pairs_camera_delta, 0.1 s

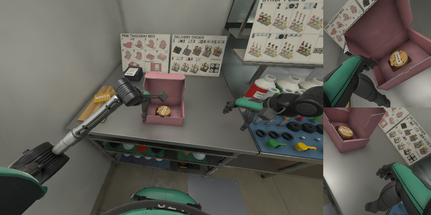R 309 49 460, 1 68 74, -33 -69 64, 79, tips 15 0 125, 21 94 126, 4 94 125, -13 95 121, -28 95 107. L -71 11 519, 1 67 74, -9 74 -67, 95, tips 15 8 124, 21 -102 125, 4 -101 125, -12 -102 122, -28 -99 105. Base. Head 7 42. Camera 507, -1 -68 -74

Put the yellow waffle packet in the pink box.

R: position x=+0 y=+0 z=+0 rotation rx=+0.0 ry=+0.1 rz=+0.0 grip=+1 thumb thumb_x=+0 thumb_y=+0 thumb_z=+0 index index_x=+0 index_y=+0 index_z=+0 middle middle_x=+0 middle_y=+0 middle_z=+0 ring ring_x=+0 ring_y=+0 ring_z=+0 little little_x=+0 little_y=+0 little_z=+0 | L: position x=-52 y=-2 z=+2 rotation rx=-0.5 ry=-0.7 rz=-0.7 grip=-1 thumb thumb_x=+0 thumb_y=+0 thumb_z=+0 index index_x=+0 index_y=+0 index_z=+0 middle middle_x=+0 middle_y=+0 middle_z=+0 ring ring_x=+0 ring_y=+0 ring_z=+0 little little_x=+0 little_y=-2 little_z=-1 | base forward=+0 left=+0 turn_left=+0.0
